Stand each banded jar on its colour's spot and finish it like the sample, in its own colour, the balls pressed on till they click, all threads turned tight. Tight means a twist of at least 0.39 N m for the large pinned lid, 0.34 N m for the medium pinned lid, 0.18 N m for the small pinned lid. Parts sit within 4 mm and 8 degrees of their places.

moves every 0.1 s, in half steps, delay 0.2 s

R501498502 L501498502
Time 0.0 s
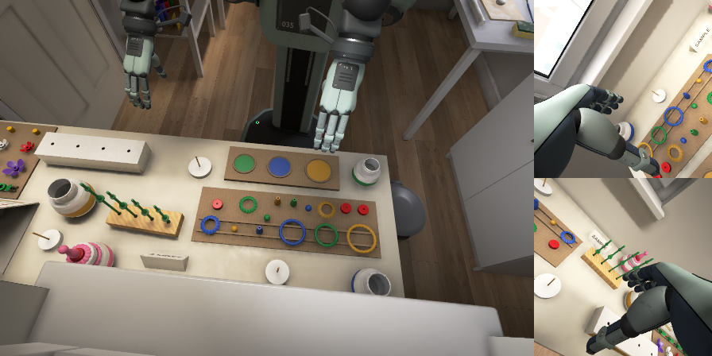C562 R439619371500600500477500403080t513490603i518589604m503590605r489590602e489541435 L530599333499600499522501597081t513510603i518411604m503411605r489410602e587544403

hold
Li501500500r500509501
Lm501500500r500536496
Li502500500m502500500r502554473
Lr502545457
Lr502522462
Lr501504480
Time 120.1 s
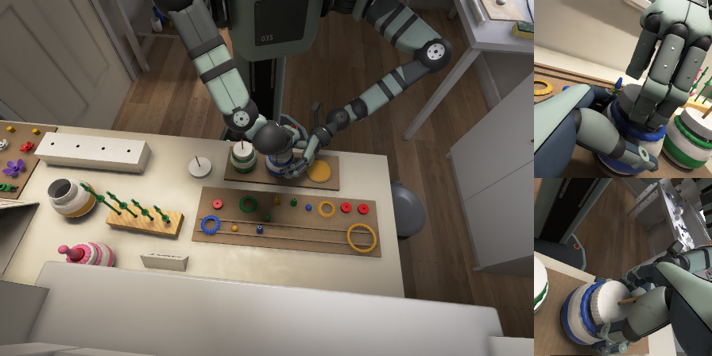C562 R515657356499600500562501578054t511505605i520572605m505572605r492534551e463563373 L516667355405531491492502600077t513507604i518418605m503416605r490417602e613621410

R500500502498598500500
R500500502500596500500m500491499r500501498 Lt500452497i498529499m501517500r501506500
R500500502500596500500
R500500502498598502500
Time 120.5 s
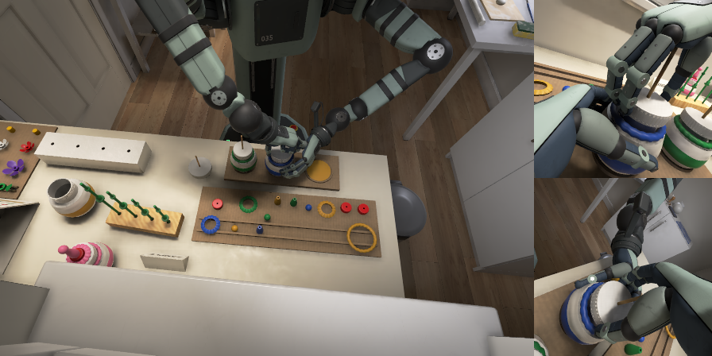C562 R515657356499600500599501514054t512504605i520571605m505571605r492534549e451558378 L516667355405531492492502600077t513507604i518418605m503416605r490417602e613621410

R499500504498596502500
R499502504500592502500t503520499r500501499e567478521 Lr501507501
R499502504500590502500e564496506
R499502504500590502500e575506502
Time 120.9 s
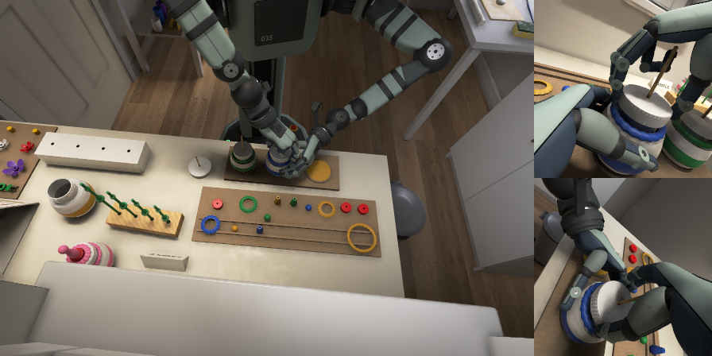C562 R515657356499600500583501444054t512505605i520571605m505572605r492535548e456551384 L516667355405531492492502600077t513507604i518418605m504416605r490417602e613621410

R500502502500588502500
R502500502498564502500
R501500504498530502500
hold
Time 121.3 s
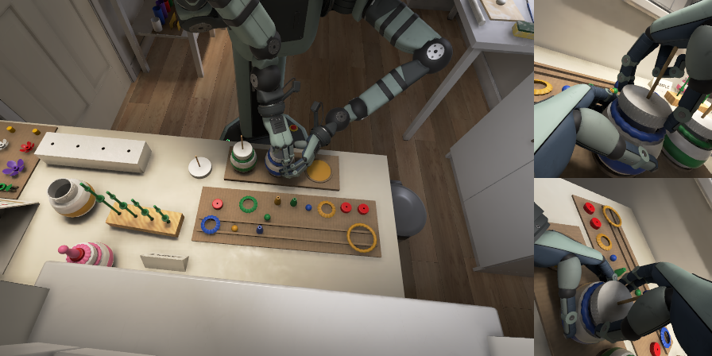C562 R515657356500600500529500404054t512505605i520571605m505572605r492536547e473550387 L516667355405531492492502600077t513507604i518418605m504416605r490418602e613621410

hold
Rt504518499i499489500r500501500
Rt502509500i499495500m500496500
R500500502500498500500t499500500i500499500m500500501r500499500
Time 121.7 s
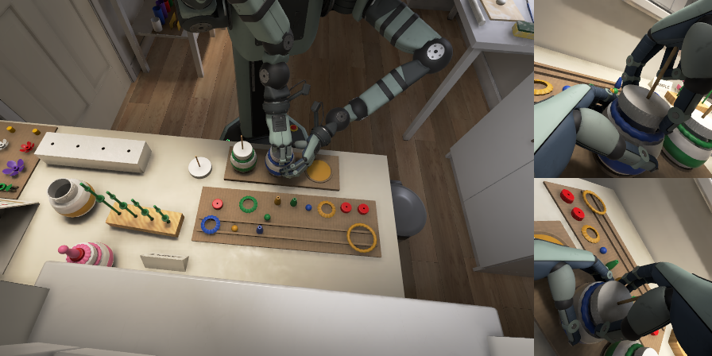C562 R515657356499600499516499401054t512505605i520572605m505572605r492536547e479550390 L516667355405531492492502600077t513507604i518418605m504416605r490418602e613621410

R500500502502494500500t500499500i500501500m500501500r500499500
R498500502502494500500t500499500
R498502502500492498500t500499500m500501499
R500500502500482498500t500499500i500501500m500501500e473506482
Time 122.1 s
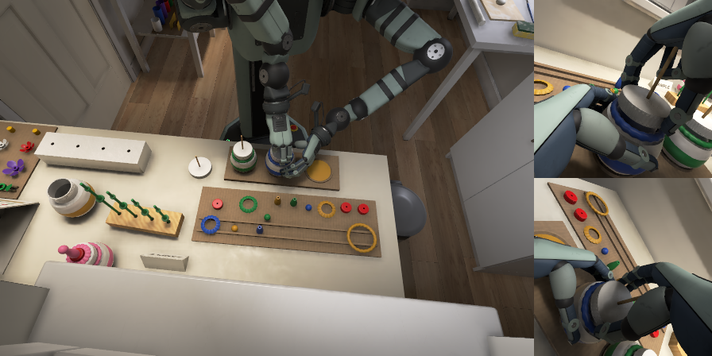C562 R515657356499600500519500402058t512503605i520574605m505573606r492535547e478550389 L516667355405531491491502600077t513507604i518418605m504416605r490418602e613621410

R500500502500454500500t500495500i500506500m500506500r500500501
R498502502502426500500i500508500m501508500r500499504e417502477
R496500501502412500500t500497500i500505500r500500505e424496493
R498496502500410498500m500502500r500500505e421508485
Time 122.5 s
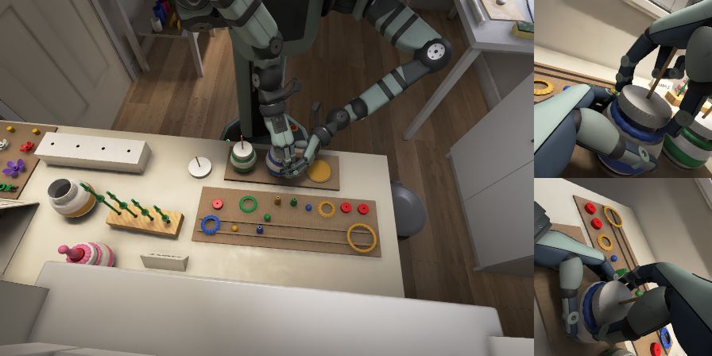C562 R516657356499600500544501410064t512500605i520577605m505577606r492535547e470551386 L516667355405531491491502600077t513507604i518418605m504416605r490418602e613621410

R500494500500408498500m500499500r500499505
R498498500500406498500
R498500500500406498500
R498498500500406498500r500500501
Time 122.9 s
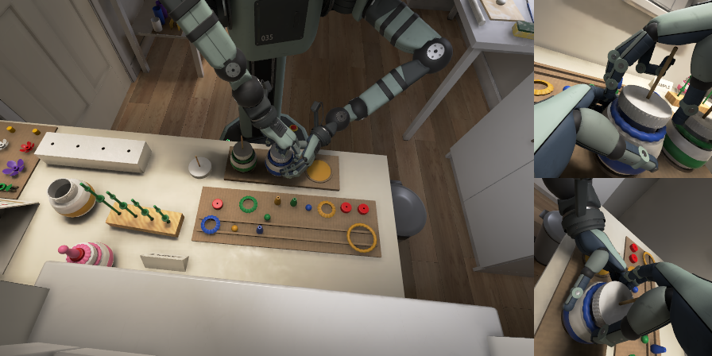C562 R515657356498600500591502459070t512498605i520581605m505581605r492534554e453553382 L516667355405531491491502600077t513507604i518418605m504416605r490418602e613621410

R500498500500404500500
R500500502500404500500
R498500502502406500500 Lt500453498i497529499r502507500
R498498502502408500500
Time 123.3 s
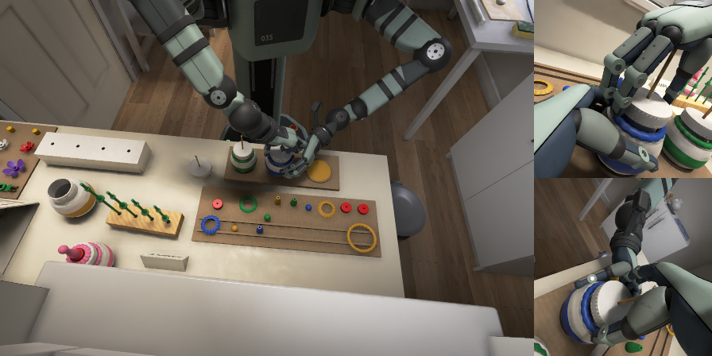C562 R515657356499600499595501530069t512498605i520581605m505580605r492534555e450559376 L516667355405531491491502600077t513507604i518418605m504416605r490418602e613621410

R500498502500406500500
R499500504500406500500
R497500503502408500500
R498498502502410500500
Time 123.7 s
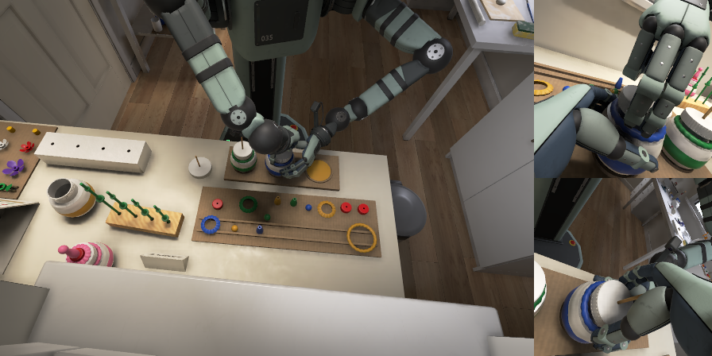C562 R515657356500600499552501586069t512498605i520581605m505580605r492534555e463564372 L516667355405531491491502600077t513507604i517418605m504416605r490418602e613621410

R500498502500440500500
R500500502500476500500
hold
hold
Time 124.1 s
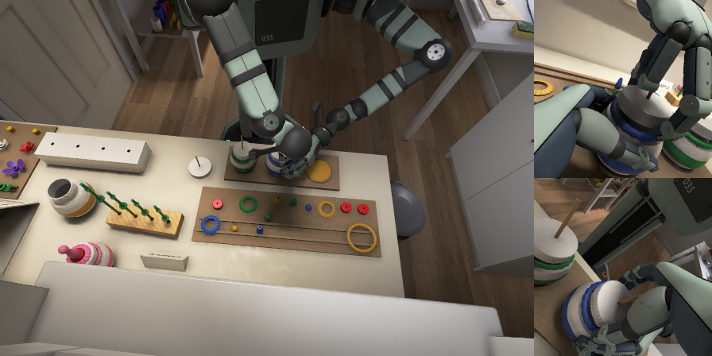C562 R516657356500600500500500600069t512498605i520581605m505580605r492534555e479568373 L516667355405531491491502600077t513507604i517418605m504416605r490418602e613621410

Ri500499500m500499500
Rt500503500i500496500m500496500
Rt500504500i500495500m500495500
Ri500495500m500495500
Rt500503500i500495500m500495500
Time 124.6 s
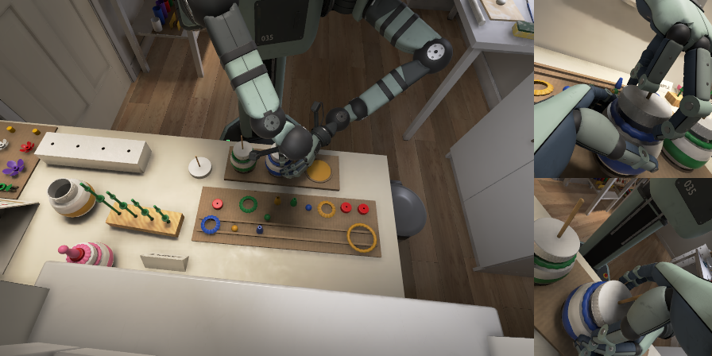C562 R515657356500600500500500600068t512499605i520579605m505579605r492534555e479568373 L516667355405531491491502600077t513507604i517418605m504416605r490418602e613621410

Rt500503500i500495500m500495500
Rt500503500i500495500m500498500
Rt500504500i500501500m500501500
Rt500505500i499498500m500497499
Rt501512500i499494500m500493499r500500498
R500498502500502500500t501518499i499489499m500489498
R500498502498532500500m500490499r500500497
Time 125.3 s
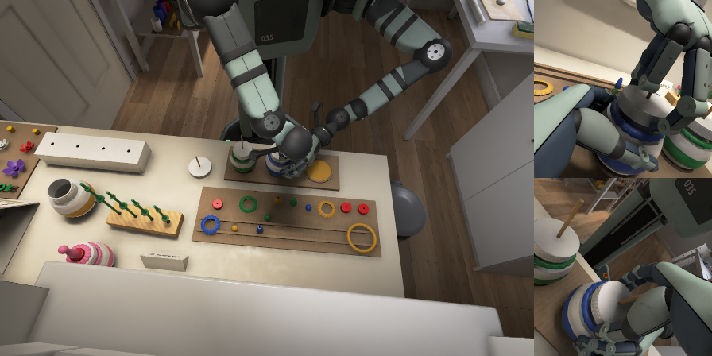C562 R515657356500600500500500600057t512504605i520574605m505574605r492534555e479568373 L516667355405531491491502600077t513507604i517418605m504416605r490418602e613621410

R498500502498568500500t501519498i499489499m500489498
R496500501500586500500r500500498
R498500502500590498500r500500498
R500500502500590500500r500500498e420486503
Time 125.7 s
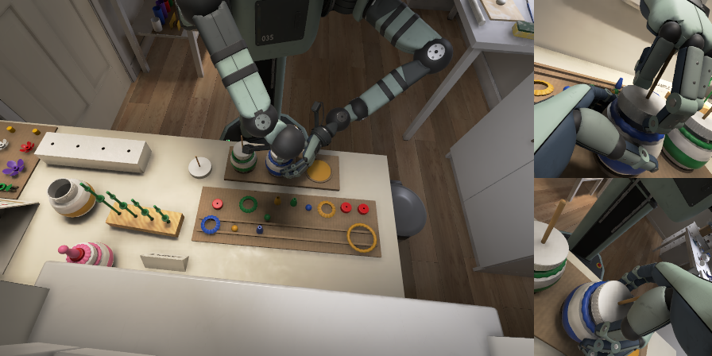C562 R516657356499600499525501597054t512505605i520572605m506573605r492534552e473566372 L516667355405531491491502600077t513507604i517418605m504416605r490418602e613621410

R500498502500590500500
R500500502498590500500i499490500m499490499r500500498
R500500502498590500500 Li499529499r501508501
R500498502500590500500
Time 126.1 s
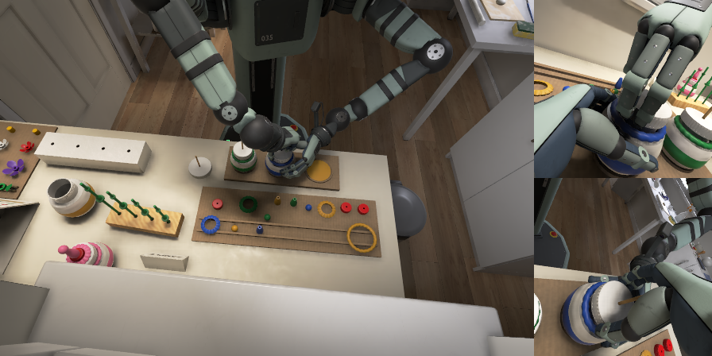C562 R515657356499600500581500558054t512505604i520572605m506572605r492534550e455563373 L516667355405531491491502600077t513507604i517418605m504416605r490418602e613621410

R500500500500590500500t503519499r500501498
R500500500498590500500
R500500502498590500500
R500500502500570500500
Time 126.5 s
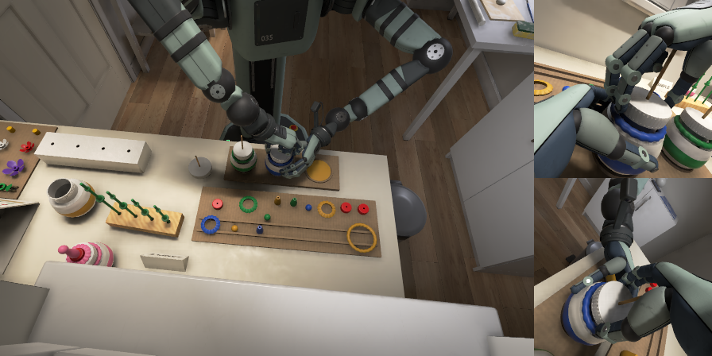C562 R515657356500600500600500493054t512505604i520572605m505572605r492534548e448558378 L516667355405531491492502600077t513507604i518418605m504416605r490418602e613621410

R500500502500544500500r500501500
R500500500500532500500
R500500500500530500500
R500500502500528502500
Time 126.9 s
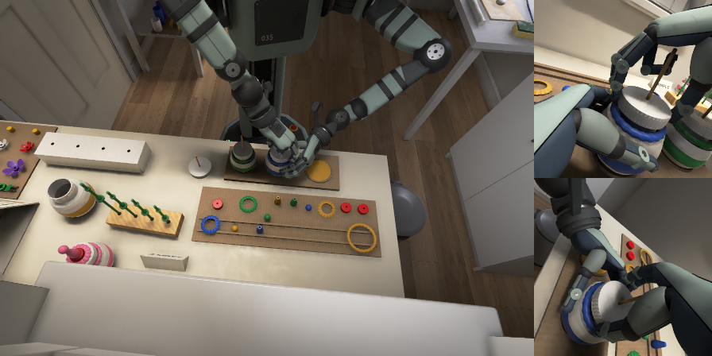C562 R515657356500600500583500444054t512505605i520572605m505573605r492535547e454553382 L516667355405531492492502600077t513507604i518418605m504416605r490418602e613621410

R500500502500528502500
R498500500500530500500
R498500500500530500500t507519499
R498500502500524500500
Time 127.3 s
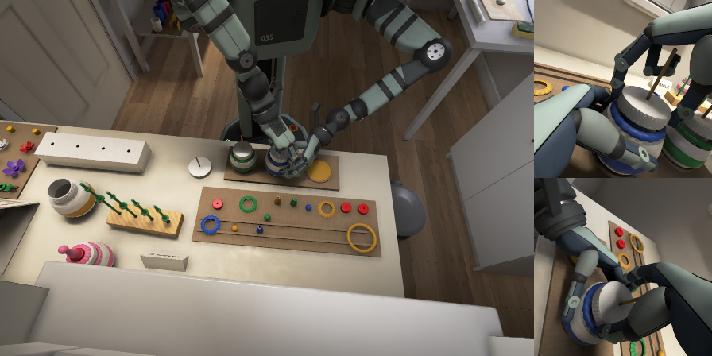C562 R515658356500600500569500427054t509505604i521571605m505573605r492536547e461550385 L516667355405531492492502600077t513507604i518418605m504416605r490418602e613621410

R498498502500516500500t509519498i497491499
R496498499500512500500
R496500499500512502500t510519498m499489498
R498500502500514502500
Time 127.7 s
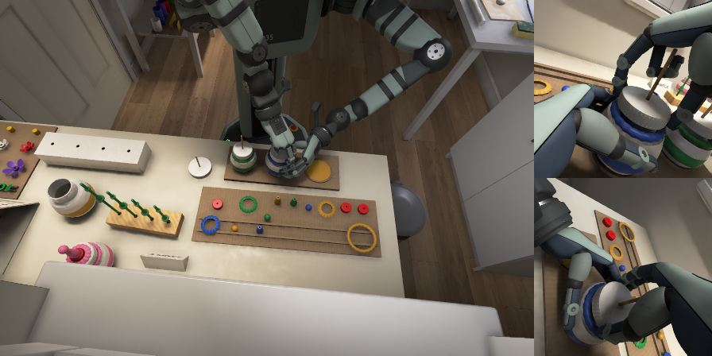C562 R516657356500600500556500417054t509505604i521571605m506573605r492536547e468549388 L516667355405531492492502600077t513507604i518418605m504416605r490418602e613621409

R498498502500514500500t511520499
R498498502500498500500 L500498502500500500500
Rt512520499 Lt500454498r501507501
hold
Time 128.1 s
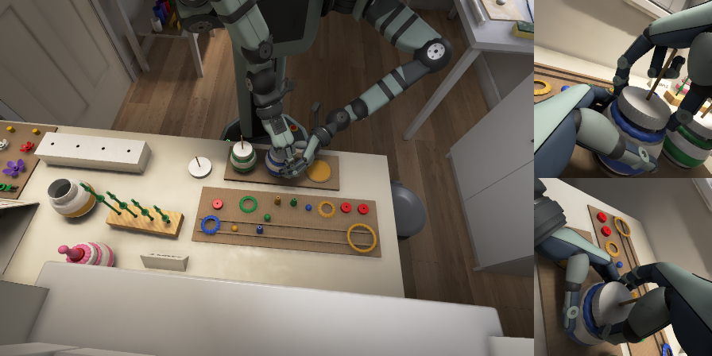C562 R516658356500600499550499413054t509505604i521571605m506573605r492536547e471548390 L516667355405531493493501600077t512507604i518418605m504416605r490418602e613621409

hold
hold
Rt508515499i498493499m499492499 Lt501465502i498521501m500513501r501505500
Rt503505500i499498500m500497500 Lt500488502i499507501m500504500r500502500
Rt500499500i500501500m500501500 Lt500501500i500499500m500499500r500499500
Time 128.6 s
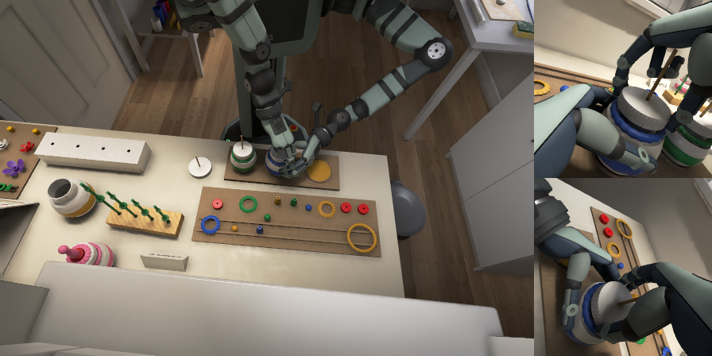C562 R515658356500600499553500415055t511504604i521571605m506572605r492536547e470548389 L516667355405531494494501600078t512508604i518419605m504416606r490418602e613621409

hold
R500500502t501500500i500501500m500501500 L498500502i500499500m500499500r500499500
Rt501500500i500501500m500501500 L498500502t500499500i500499500m500499500r500499500
Rt501498500i500503500m500503500 Lt500501500i500497500m500497500r500497500
Rt501494500i500508500m500506500r500499502 Lt500505498i500492498m500493499r500492499
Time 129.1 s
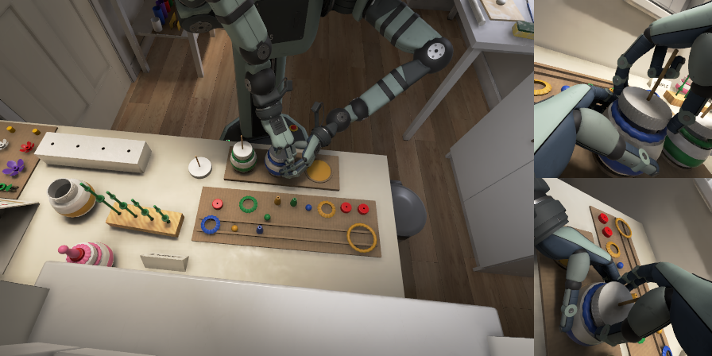C562 R515658356500600499552500415058t511502604i521573605m506574605r492536547e470548389 L516667355405531493493501600081t512510603i518416605m504415606r490416602e613621409

Rt501494500i499507500r500499504 Lt500510495i500490496m500490497r500489497
Rt501497500r500498505 Lt500508496i500492496m500492497r500491496
Rt501500500r500499505 Lt500503498i500495497m500496497
Rr500499504 Li500495497
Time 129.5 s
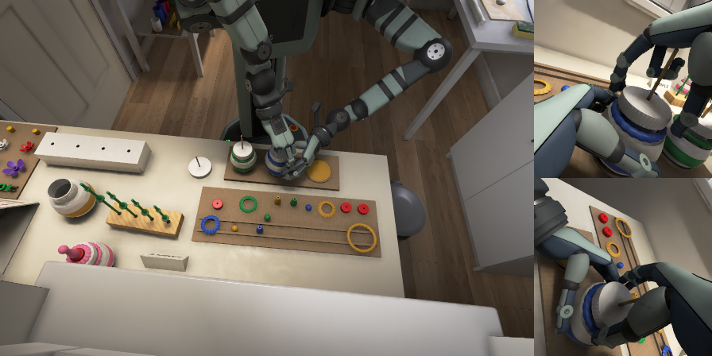C562 R515658356500600499552500415070t512497604i521580605m506579605r492535550e470548389 L516667355405531493493501600081t512516601i518409603m504407604r490407601e613621409

Rm499501500r500500503 Lt502498500
Lt502499500
Lt501500500
Lt499500500i500497498
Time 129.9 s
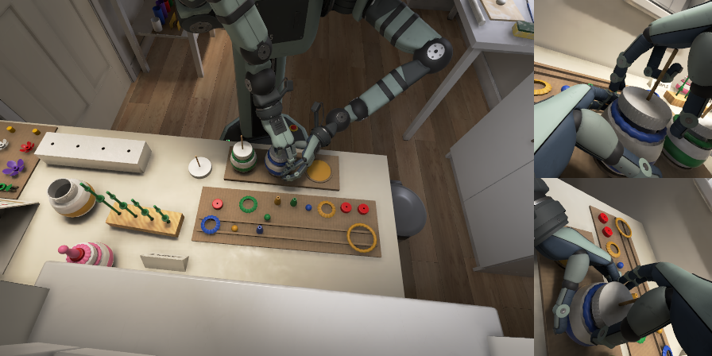C562 R515658356500600499552500415070t512498604i520580605m505580605r492534555e471548389 L516667355405531493493501600081t513517600i518407603m504404602r490404598e613621409

Li500497498
R498492502 L504496501i500497498
R500464502 L530488503i500497498
R500434502 L560480507i500497498r499499500
R497414497 L584470510i500497498
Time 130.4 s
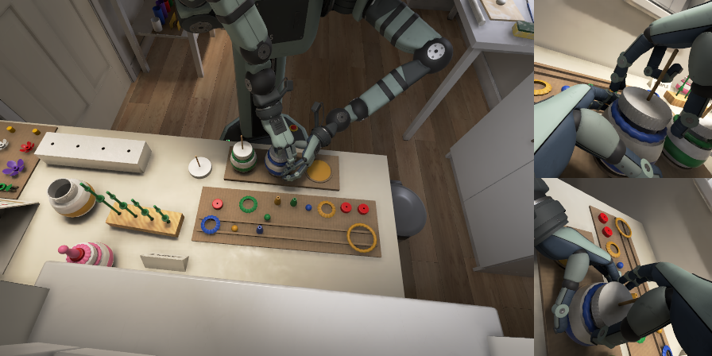C562 R515657356500600499552500415070t512498604i520580605m505581605r492534555e470548390 L516667355405531493493501600081t513516600i518407603m504404602r490404598e614621410

R488410487i500501500m500501500 L591466514501502496500
R468428458500504500500t500496500i500505500m500504500 L586466519502504484500i500496498
R447450433500510500500 L579466524501508469500
R433464424500514498500m500503500 L572466526502510464500e531440574
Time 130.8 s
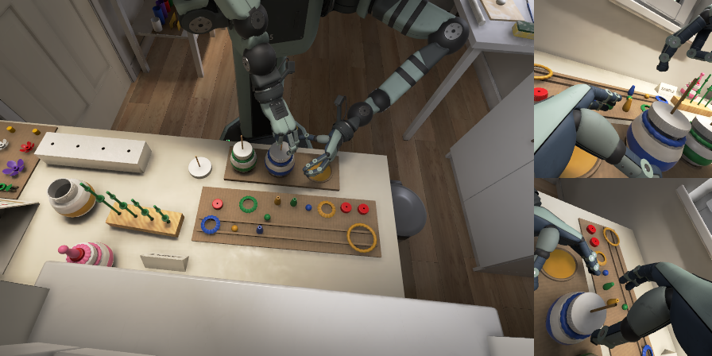C562 R515640355500600499552499415070t512498604i520580605m505581605r492534555e460540401 L533661357406532493493501600081t513516600i518407603m504404602r489403598e624612421

R426468426500518500500 L570466528502510464500i500497498e524448575
R423470434500518500500m500501500 L569466530500510463500i500498498
R420474437498518500500 L571466530498510463500i500498498
R414478442498520500500 L571466530498512463500
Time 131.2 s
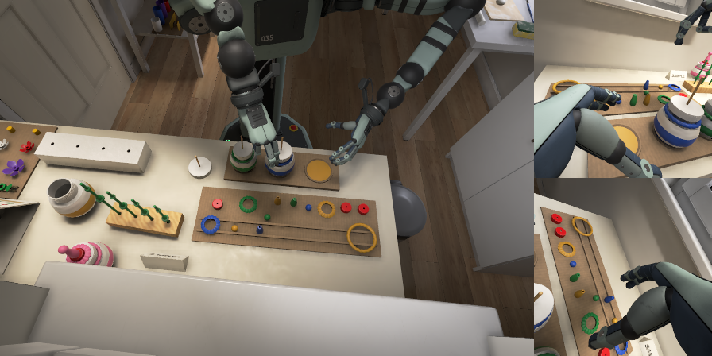C562 R501631339500600500543500410079t512494604i520585605m505585605r492534555e448541401 L551655362416554498499501600081t513516600i517406602m504404602r489403598e631599438

R410482445500520500500 L569466530498512463500
R406488451500518502500 L570466528498510463500
R404492454498518502500 L570468528498510463500
R400494459498520500500 L571468530496510462500
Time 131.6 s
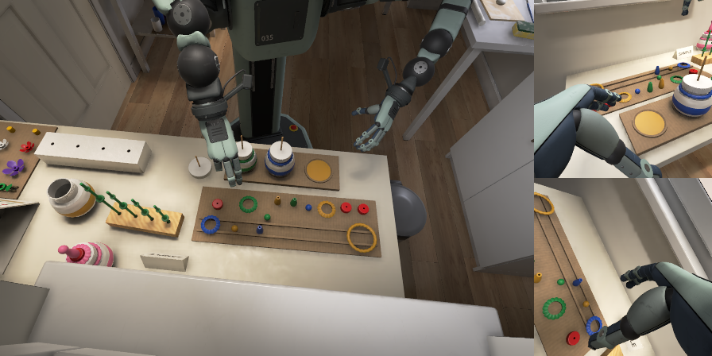C562 R483626325500600500529499404079t512493604i520585605m505585605r492534555e440543400 L568648369434575503507502600081t513516600i517407603m504404602r489403598e633593453

R399496465500520500500 L571468530496510462500
R397502473500518500500e462518496 L569466530496510462500
R397506477500518500500e460520495 L569466530494510462500
R396508481500518500500e464520496 L569468530494510462500e502514519
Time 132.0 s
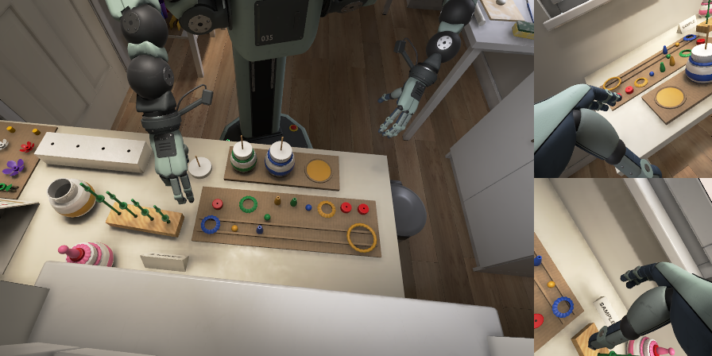C562 R461625315500600499515499401079t512493604i520585605m505585605r492534555e432546400 L584642376457590504514502599081t513516600i517407603m504404602r489403598e633593463

R396512487498518502500 L571468530494510462500e503516515
R395516493498520502500 L573468531492510463500e499516512
R396516497500520500500 L571468530491508465500
R395520503500518500500 L561474528497506477500
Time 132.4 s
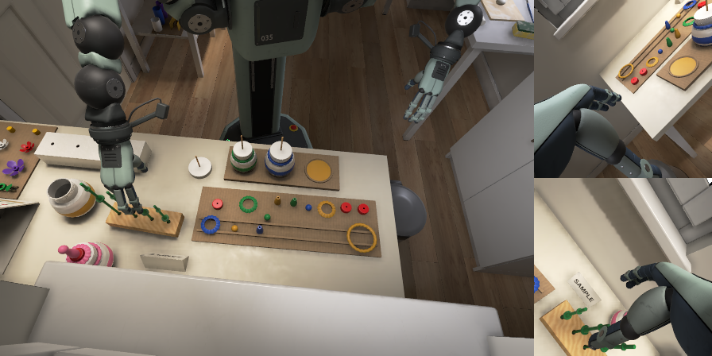C562 R438627311500600499501499400079t512493604i520585605m505585605r492534555e423550400 L600635382483599502522502598081t513516600i517407602m504404602r489403598e633596468

R396524508500518502500 L549478521
R398528514500520502500 L526488512499500496500
R402528519500518500500 L507496504498500498500
R402530525498518500500
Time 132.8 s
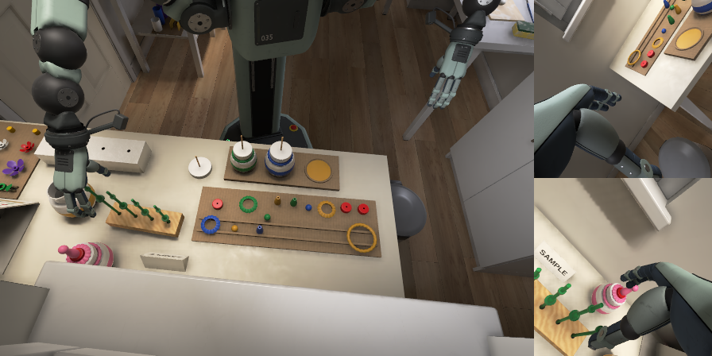C562 R414632311500600499486499401079t512493604i520585605m505585605r492534555e416555401 L614629388499600499526501597081t513516600i517407602m504404602r489403598e633600471

R403534530498518500500e487510503 L500498502
R408536537500518500500e504500493
R413536540500516502500e504502491
R426532539e502506490
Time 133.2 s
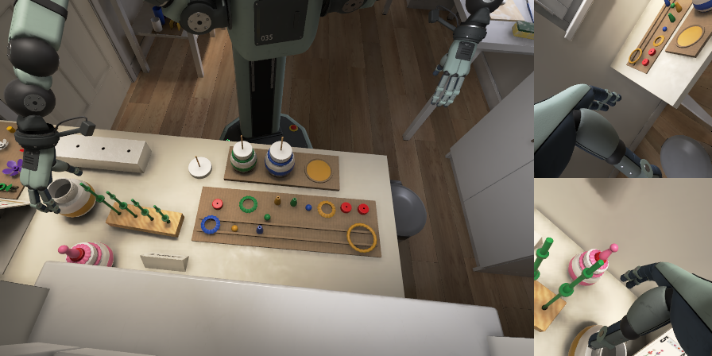C562 R392639316500600498472498404079t512493604i520585605m505585605r492534555e410559403 L615629388500600498526501596081t513516600i517407602m504404602r489403598e633600471

R443526535500502500500e500506490
R469514522e499504494
hold
hold
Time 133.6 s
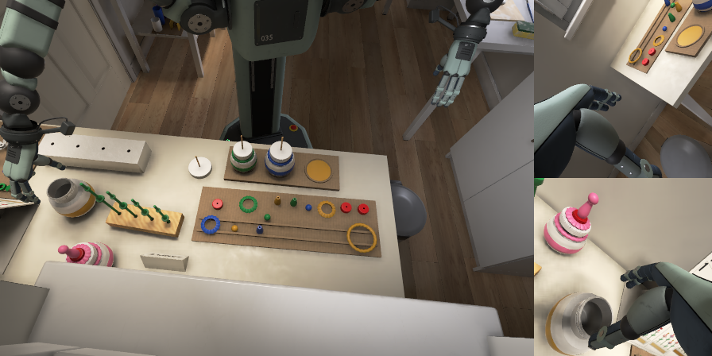C562 R376646323500600499466498406079t512493604i520585605m505585605r492534555e410560401 L615629388500600498526501597081t513516600i517406602m504404602r489403598e633600471

R502498502
hold
hold
hold
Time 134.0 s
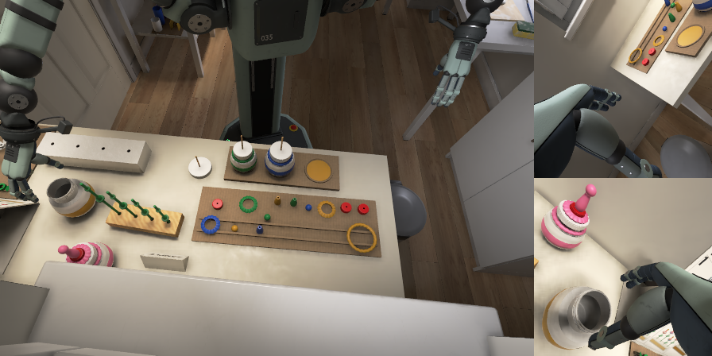C562 R375647324500600499465499406079t512493604i520585605m505585605r492534555e410560401 L615629388500600498526501597081t513516600i517406602m504404602r489403598e633600471

R502498502 L502498502
hold
L502500502
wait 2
R503520503500502502500e505504485
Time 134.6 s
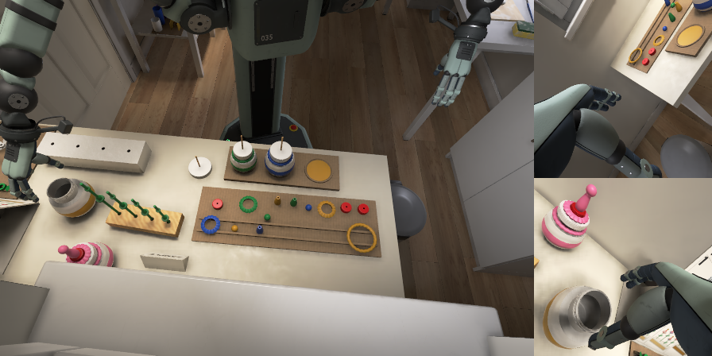C562 R375647324500600499465499406079t512493604i520585605m505585605r492534555e410560401 L616629388500600498526501596081t513516600i517406602m504404602r489403598e633600471

R507540504e510510472
R505546503e509516467
R502544502e507518469 Li500499499
R500534502 L500498502i500499499
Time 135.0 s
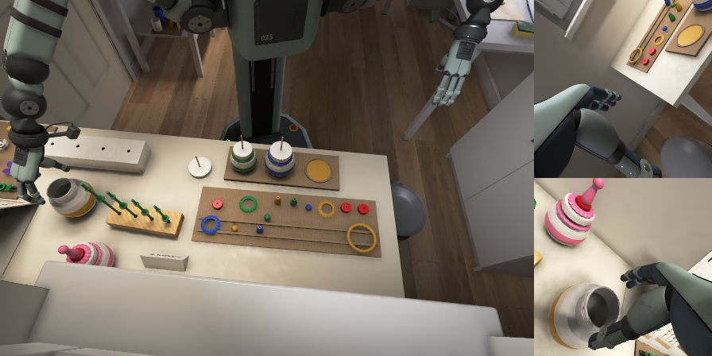C562 R376653325499600499465498406079t512493604i520585605m505585605r492534555e411561398 L616629388500600498526501597081t513516600i517405602m504404602r489403598e633600471

R499522504 Li500498498
R502510502
hold
R500498502
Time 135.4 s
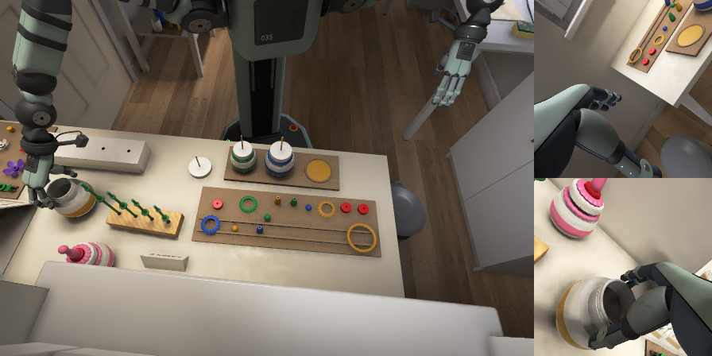C562 R376660325499600499465498407079t512493604i520585605m505585605r492534555e411564393 L616629388500600498526501597081t513516600i517407603m504404602r489403598e633600471

Rt500503500i500497500m500498500
Rt500506500i500494500m500495500
Rt500506500m500495500
Rt500506500i500495500m500495500
Rt500506500i500495500m500495500
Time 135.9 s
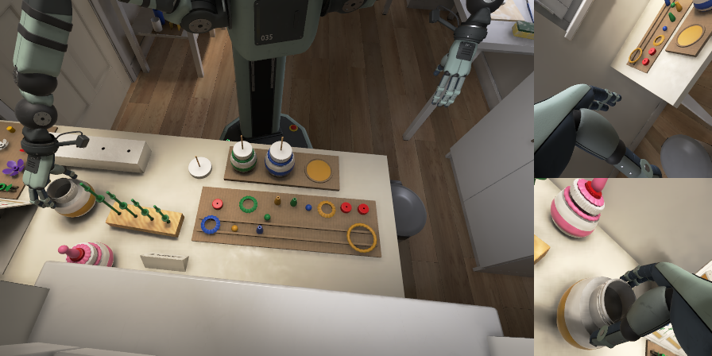C562 R376660325499600498465498406071t512498604i520581605m505582605r492534555e411564393 L616629388500600498526501597081t513516600i517407602m504404602r489403598e633600471

Rt500506500i500494500m500495500
Rt500506500i500495500m500495500
Rt500506500i500495500m500495500
Rt500501500i500499500m500495500
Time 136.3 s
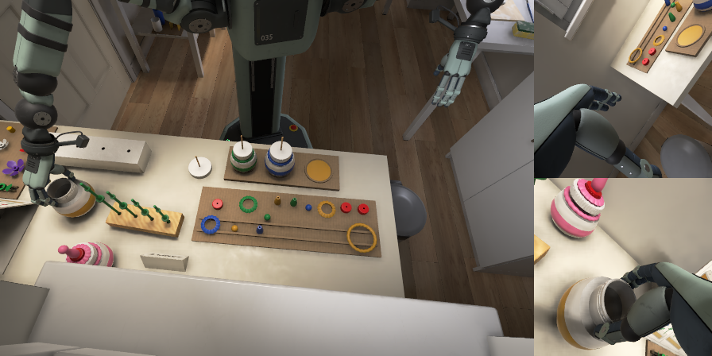C562 R376660325499600498465498406058t512504604i520574605m505576605r492534555e411564393 L616629388500600498526501597081t513516600i517407602m504404602r489403598e633600471

Rm500495500
Rt500506500i500497500m500498500
Rt501517499i499492500m500495499r500500498
Rt501525497i499488499m500491498
Rt502526496m500490498r500500497
Ri499486499m500488498
Rr500500498
Rr500500498
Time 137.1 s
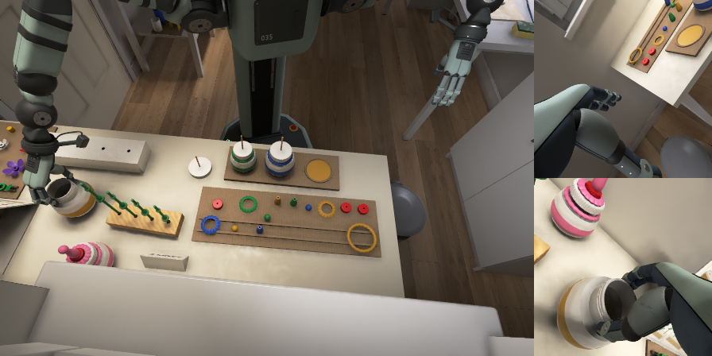C562 R376660325499600499465498406053t512507604i520573605m505572605r492534553e411564393 L616629388500600498526501597081t513516600i517406602m504404602r489403598e633600471

Rr500500498
hold
R502494502r500500498
R511474505
R527450508500498500500e536462506
R557444513500488500500r500501498e562450497
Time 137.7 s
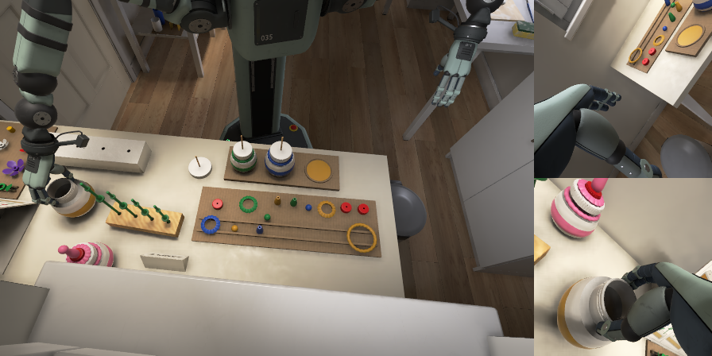C562 R376659325499600499465498407052t512507604i520573605m505572605r492534549e411564393 L616629388500600498526501597081t513516600i517406602m504404602r489403598e633600471

R582450518500480500500e573448496
R594458521500476500500e577452496
R596462519500472500500e569460503
R597468517500470500500r499501500e569468503
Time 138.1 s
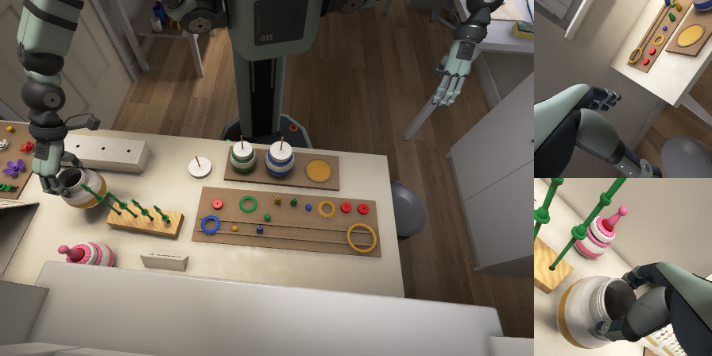C562 R390648328499600498475498403052t512507604i520573605m505572605r492535547e423554394 L616629388500600498526501597081t513516600i517406602m504404602r489403598e633600471

R597470517500468500500e562472508
R598472518500466500500e554474514 Li500498498
R599474516500466498500e560480507
R597478513500468498500e560486505
